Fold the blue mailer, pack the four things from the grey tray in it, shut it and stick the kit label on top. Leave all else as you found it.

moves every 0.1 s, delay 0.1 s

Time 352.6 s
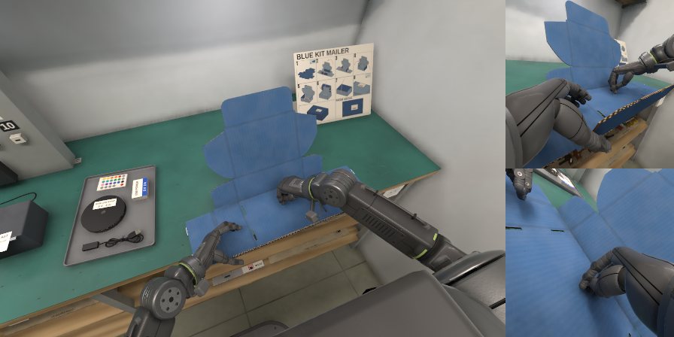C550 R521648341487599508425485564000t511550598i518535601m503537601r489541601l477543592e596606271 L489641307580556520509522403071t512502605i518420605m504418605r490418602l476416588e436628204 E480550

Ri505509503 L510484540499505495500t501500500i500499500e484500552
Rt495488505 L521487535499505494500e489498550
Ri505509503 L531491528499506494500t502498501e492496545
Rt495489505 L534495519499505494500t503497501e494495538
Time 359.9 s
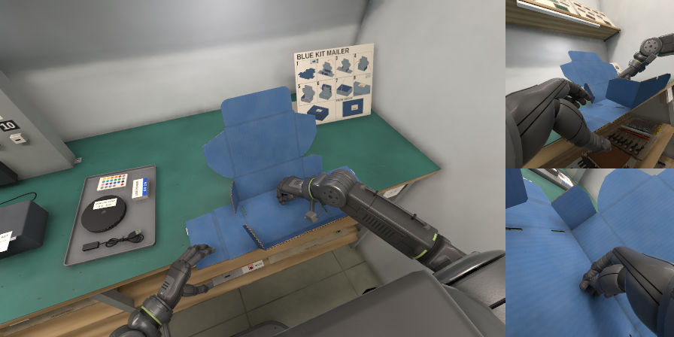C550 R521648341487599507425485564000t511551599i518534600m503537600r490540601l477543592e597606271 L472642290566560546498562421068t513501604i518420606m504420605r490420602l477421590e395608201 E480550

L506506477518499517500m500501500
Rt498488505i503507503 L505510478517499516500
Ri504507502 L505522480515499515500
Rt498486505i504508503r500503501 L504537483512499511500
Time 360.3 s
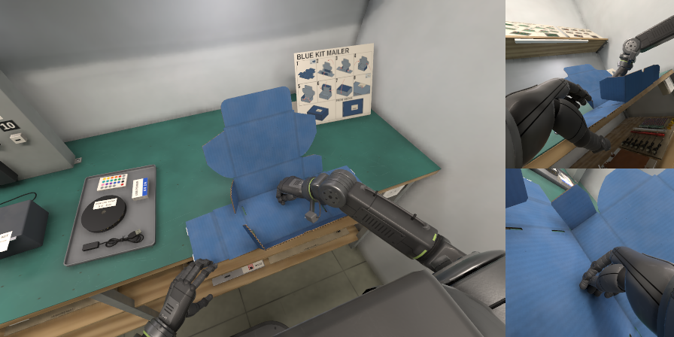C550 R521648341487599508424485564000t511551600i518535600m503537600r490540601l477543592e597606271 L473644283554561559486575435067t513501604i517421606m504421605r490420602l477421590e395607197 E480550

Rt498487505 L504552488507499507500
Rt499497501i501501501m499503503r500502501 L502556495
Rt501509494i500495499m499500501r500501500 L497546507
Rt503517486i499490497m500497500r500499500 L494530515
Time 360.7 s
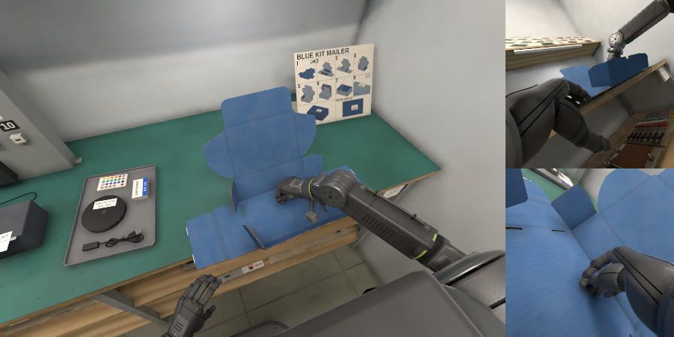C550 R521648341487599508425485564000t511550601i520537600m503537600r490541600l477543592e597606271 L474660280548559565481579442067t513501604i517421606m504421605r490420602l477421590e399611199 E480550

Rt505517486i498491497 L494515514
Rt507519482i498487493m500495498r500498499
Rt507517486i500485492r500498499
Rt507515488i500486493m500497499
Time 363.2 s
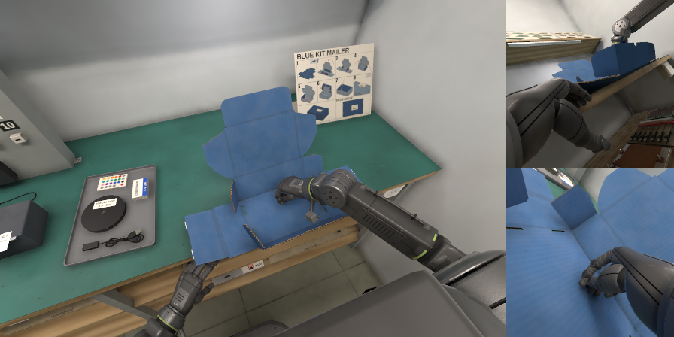C550 R521648341487599508424485564000t511549601i520538601m503536600r490541601l477543592e597606271 L472659294549559564479579442067t513501604i517421606m504421605r490420602l478422590e400614209 E480550

Rt501506496i499495500m499501502r500499500 L508459509504512498500t500501500i500499500m499498500r500499500l499499500
Rt505524479i497487494m500495498r500497498 L511461509499509494500t500502500i500498500m499496500r500498500l499498499
Rt505521482i497488494r500497498 L513465510493505490500t500501500i500499500r500499500
Rt504515488i498490495m500496498r500498499 L515468512488502487500t500503500i500497500m500494500r500497500l500496498
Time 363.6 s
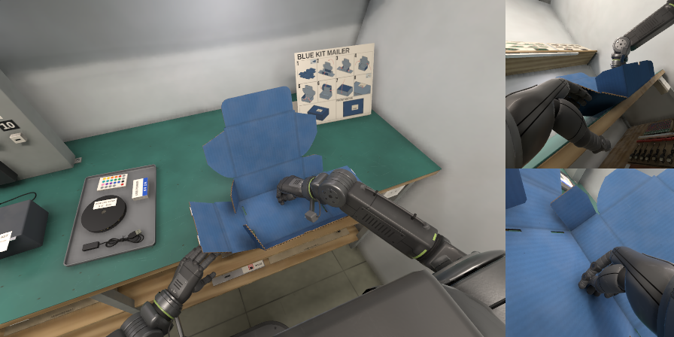C550 R521648341487599507425485564000t512554597i519535602m504536601r490540601l477543592e597606271 L475646296557556560474582448069t512502604i517420606m503421605r490420602l477420590e395610213 E480550

Rt504516486i499484491m499497499 L517470514485501485500t500501500m501499500r500499500l500498499
L520473517484502484500t500505500i500491499m501496500r500495500l500496498
Rt503513490i499486492m499500500 L524477521485503484500t500502500m501500500r500498500l500499500
Rt501507497i500490494m498502501r500500501 L524482522487503485500t500504499i501491497m500496500r500495500l500496498
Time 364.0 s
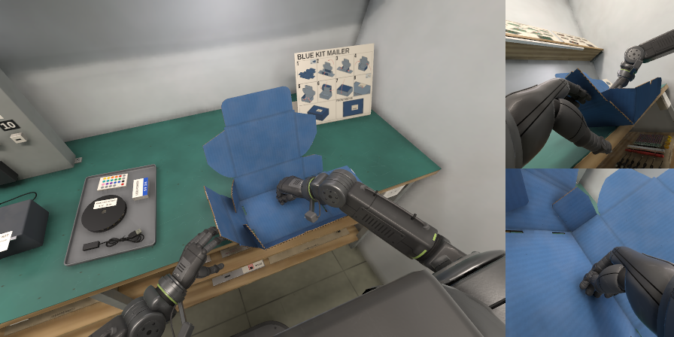C550 R520648341487599507425485564000t513556595i517536602m504533600r490538600l477543592e597607271 L480636300567555550485576436075t512505604i517418606m503416605r490417602l477417588e397612214 E480550

Rt500500502i500494495m498504501r500501501 L522486520489503488500t500501500m500499500r500498500l500499500
Rt500491506i503500499m497507503r500503501 L509492517490502489500t500504499i501493497m500495500r500495500l500497498
Rt501485508i504503500m497508504r500503501 L494496515490501490500t500501500i501495498m500499500r500500499l500499500
R503501498t500483508i504502500m497509504r499504502l500501500 L477501515489501488500t500505498i501490496m500495498r500495498l500496497
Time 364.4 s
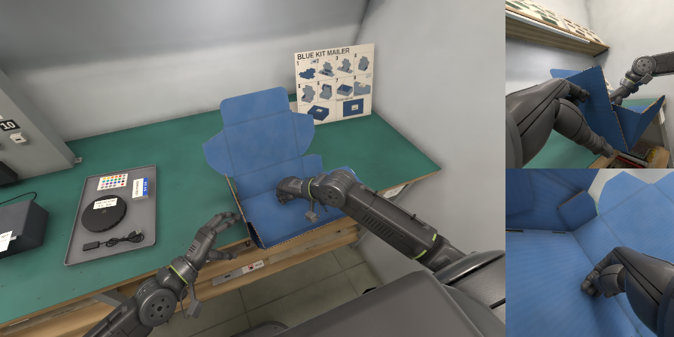C550 R521648341487599507425485564000t509557596i516535600m504534600r490538600l477543592e597607271 L487631306577550540494568427081t512508604i518413605m504413606r490412602l477414587e403616218 E480550

R503492495t499483507i503506501m497509504r499504502l500502500 L465503517487500486500t500503499m500500499r500500499l500498499
R503483493t498479506i503511502m497513504r499508501l500506500 L457504518486500484500t500505498i500490495m500495498r500494498
R504476492t498483504i502511502m498510502r500502501l500504500 L455504518485500483500t500504498i500494496m500498499r500498500l499496498
R506473489499500504500t498484503i501507500m498508501r500505500l500505500 L457503519485500482500t500505498i500495496m500494498r500494498l500495496
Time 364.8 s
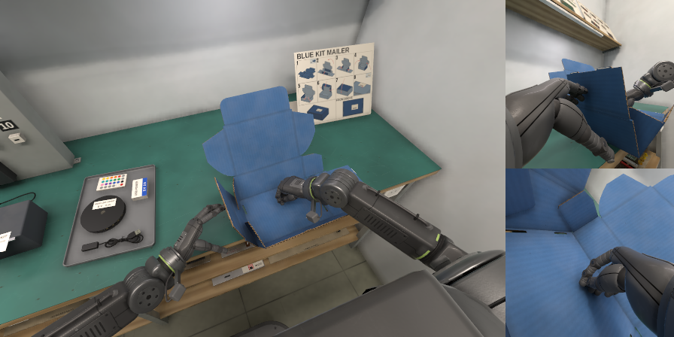C550 R521646339487599507425486564000t512545603i521540601m502541602r489544602l477546592e598605270 L478631311584543533503557418081t512513602i518403601m504410604r490409601l477412585e391606228 E480550

R509473485497500507500i500504501m499505500r500502500 L462502522484500482500t501502499i500498498m500499500r500499500l500498499
R514475481495501513500t500493501i499505501m500506500r500507500l500506500 L472500529485500482500t501500499i500502500m500498499r500498499l500498498
R518477478494502518500t501497501i499505502r500503500l500502500 L483499535485499482500t500498500i500506502m500502501r500503501l499500500
R521479475493503522500t502493500i498506501m500506500r500505500l500506500e527471467 L492497539486498482500t500497501
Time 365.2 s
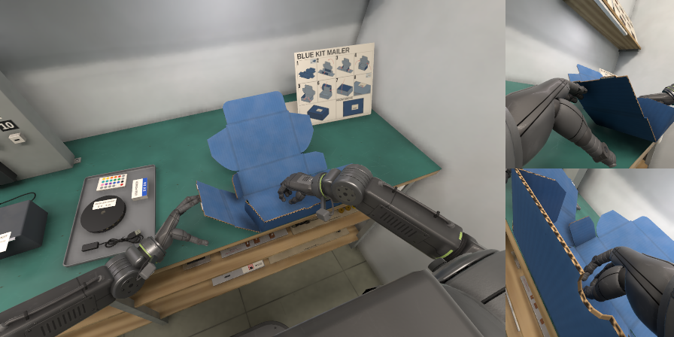C550 R524637335481598505426482565008t510529606i522549602m500551603r489549602l477551592e604600268 L466632318592530526513540409081t513516601i518404601m504406603r489405600l477409584e385596237 E480550

R523479474492503523500t501499500i499502502m500501501r501501500l500501500e522475462 L497497541486498482500t500499500i500503501m500501500r500502501
R523479474491504524500t501495499i499504501m501504501r501506500l500505500 L498497537488498484500t500497501i500501500r500502501l500502502
R523480474491504524500t501500499i498500501m500501501r500502500l500501500 L498497531490498487500t500492502i500503501m500503501
R523481474492504524500t501494499i498505500m501505500r500506500l500506500 L499498521493498491500t500482504i500507502m500506502
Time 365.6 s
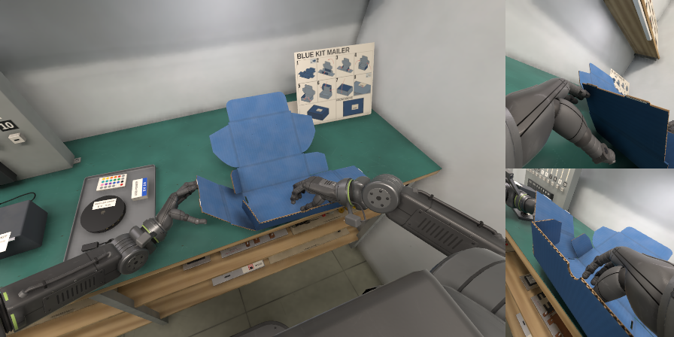C550 R530630326457590498434471569017t511525606i520554604m501555604r490553602l476555592e611591255 L464630331596515524520522405081t513513601i517413605m504407603r490408601l476410584e388594248 E480550

R524481473493503524500t501500499i499500500m500499500r500501500l500501500 Lt500475503i500511502m500508502
R522487471494503520500t500494499i500505500m500504500r500506500l500505500 Lt500481502i500507501m500506501
R520497469496502514500t500499500i500501501m501500501r500502500l500501500 Lt500514498i501488496m500497500
R513510475497501508500t500494500i500505501m500504501r500505500l500505500 Li501481495
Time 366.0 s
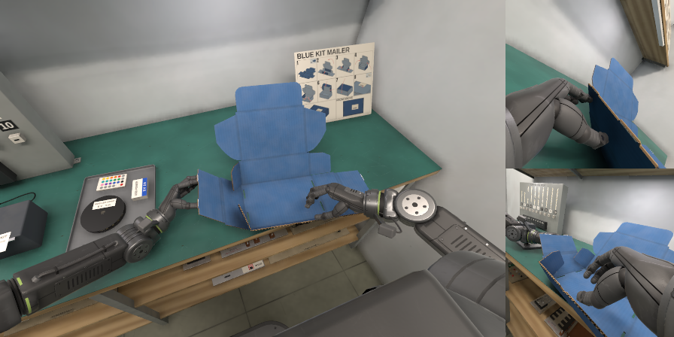C550 R536624318435576493446461574023t512522605i518557604m501558604r490557602l476559592e608594238 L464630337597509525523514404057t513490605i517426608m504415605r490409601l477412586e391594252 E480550

R507522487t501498500i499501501m502500501r500501500l500501500 Li501485496
R501528498t501498500i499502500m502502500r500502500l500502500 Li500494498
R498530505t500502500i500499500m501498500r500499500l501499500
R497523506
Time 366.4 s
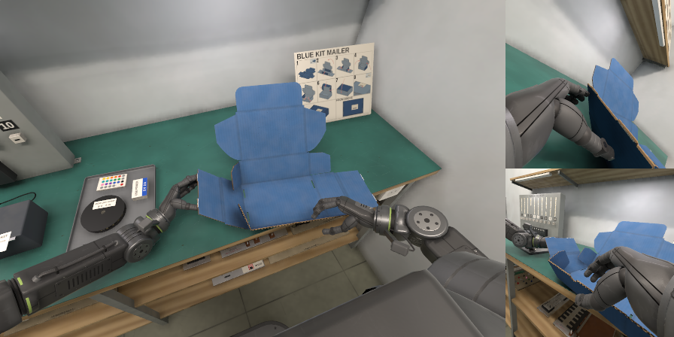C550 R539629313430571492449459576030t513518605i518560606m503561605r489561602l476563592e603598230 L464630337596509525524514404081t513511603i518410604m504410605r490409601l477412586e391594252 E480550

Rt500502500i500498500m500499500l500499500
R499504501499501499500t500503500m500499500r500497500l500497500
Rt501509498i499495499m500498499r500494500l500494500
R500499500t501510498i500495499l500494500
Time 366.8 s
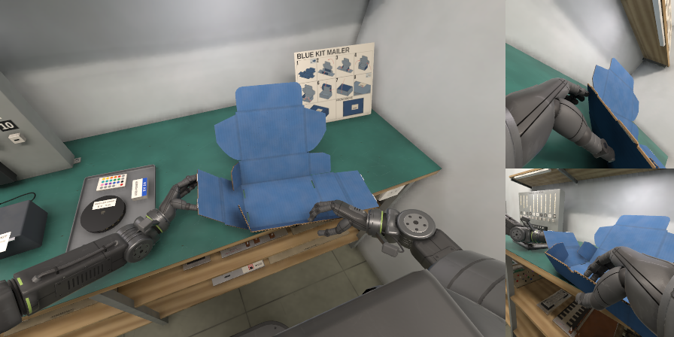C550 R539635314430571491449459576027t513520605i518559606m503559605r489559602l477561592e601601232 L464630337596509525524514404081t513511603i517410604m504410605r490409601l477412586e391594252 E480550

R500499500499500500500t501510497i500494498m500497499r500495500l500495500
R499499500499500500500t500507498i500495499m500497500
R499499500t500506498i500495499m500497500l500498500
R499499500499501499500t500505499m500497500r500499500
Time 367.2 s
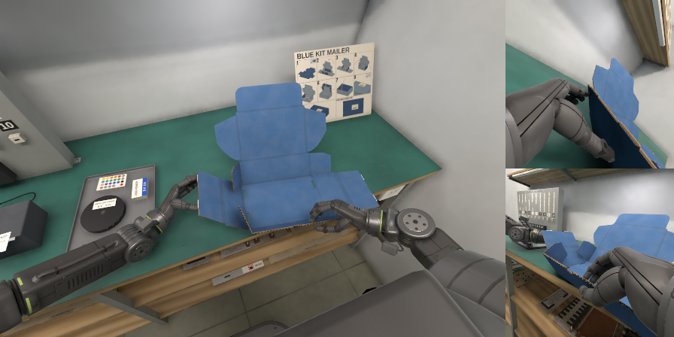C550 R539634314430571491450461577011t514531602i518554604m503556604r489553602l477555592e602600232 L464630337596509525524514404081t513511603i517410604m504410605r490409601l477412586e391594252 E480550

R500499500t500505498i500495499m500497499r500498500l500498500
Rt500506498i500495499m500497499l500498500
R500499500499500500500t501507498i500494499m500497500r500498500l500498500
Rt501507498m500497500r500498500
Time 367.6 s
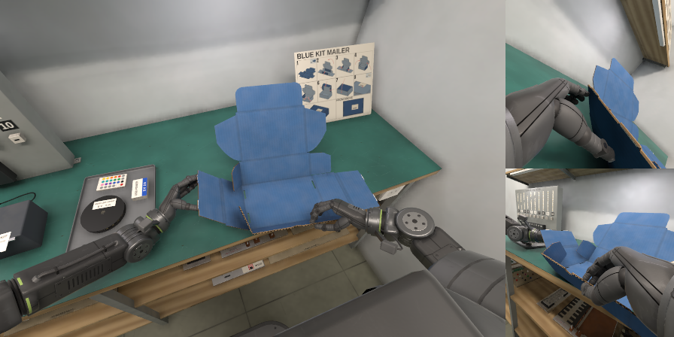C550 R538634315431572491450462578003t514535601i518551604m503552604r489551602l477553592e603600233 L464630337596509525524514404081t513511603i517410604m504410605r490409601l477412586e391594252 E480550

Rt501509497i499493498m500497500r500498500l500498500
Rt501511496i499491497m500497499r500497500l500497500
Rt501512495i499490497m501497499
Rt501513494i500489496m501496499r500498500l500498500
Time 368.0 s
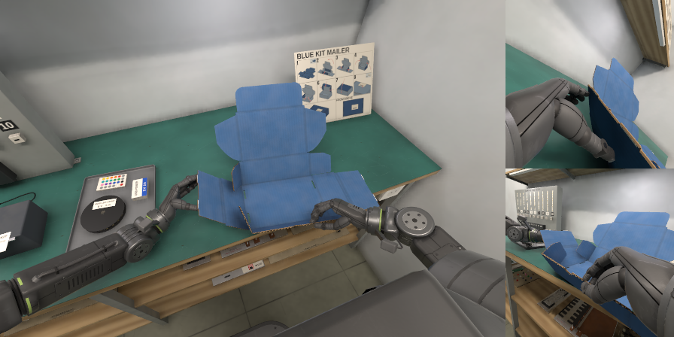C550 R538634315431571490450462578000t514537602i517550604m503549604r489548602l477550592e603600233 L464630337596509525524514404081t513511603i517410604m504410605r490409601l477412586e391594252 E480550

Rt501515493i500488496
Rt501516492i500488495m500496498r500499500l500499500
Rt502518491i499487495m500495498r500499500l500499500
Rt502519490r500498500
Rt502520489i499486494
Rt502521489m500494498r501496498l500499500
Rt502522488i500485494r501495498
Rt502523487i500484494m500493498
Rt503524486i500483493m500493497r500497499
Rt503526485i500482493m500492497l500499500 L499499498
Rt503527484i502482492r500496498
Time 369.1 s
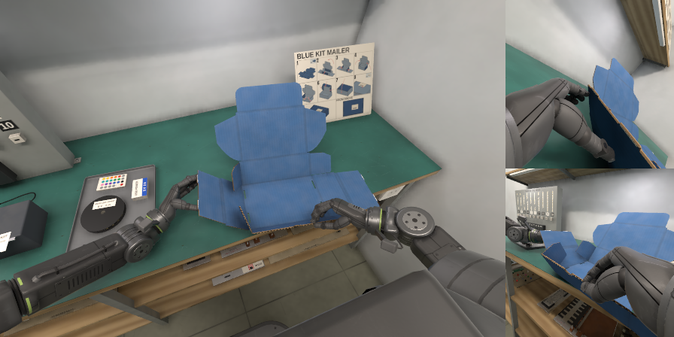C550 R538634315430571490450462578000t514537602i514548604m503548604r490545602l477547592e603600233 L464630337596509525524514404081t513511603i517410604m504410605r490409601l477412586e391594252 E480550

Rt503528483i501481492
Rt503529481i498481491
Rt503530480i501480490m501492496r501497499 L500499499
R500501499
